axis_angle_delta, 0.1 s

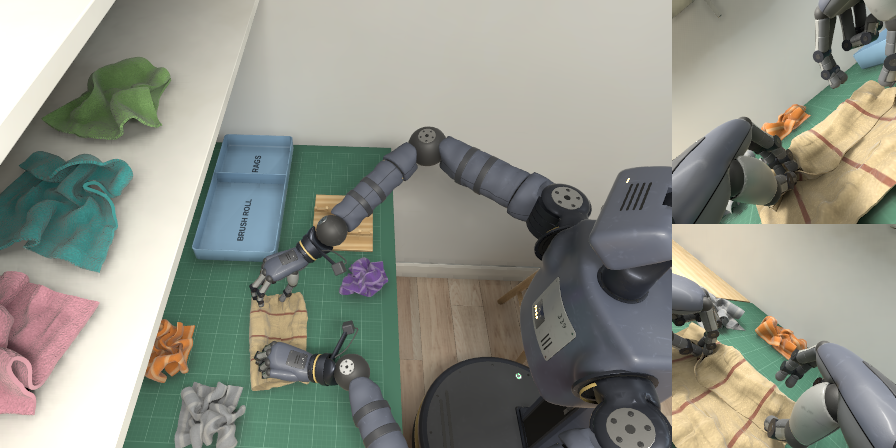R 691 -127 838, 30 30 -91, 84 36 40, 42, tips 14 18 124, 24 75 126, 6 75 126, -10 40 66, -22 39 59. L 686 17 801, 56 -12 -82, -80 17 -58, 0, tips 16 -42 124, 24 -54 125, 6 -53 125, -10 -41 60, -21 -40 54. Base. Camera 513 447 1840, 3 -63 -78, -100 -4 0

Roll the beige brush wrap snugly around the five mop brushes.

right position: 0.3 0.8 0.2; rotation: -0.19 0.85 0.48 3.0; gripper: 4.8; thumb: 0.1 -0.3 0.0; index: 0.0 0.3 0.0; middle: 0.0 0.3 0.0; ring: 0.0 0.0 0.0; little: 0.1 0.0 -0.1
left position: 0.0 0.0 0.0; gripper: 0.1; thumb: 0.0 -0.2 -0.1; index: -0.1 0.1 0.0; middle: 0.0 0.2 -0.1; ring: 0.0 0.0 0.0; little: 0.0 0.0 0.0
base: 0.0 0.0 0.0
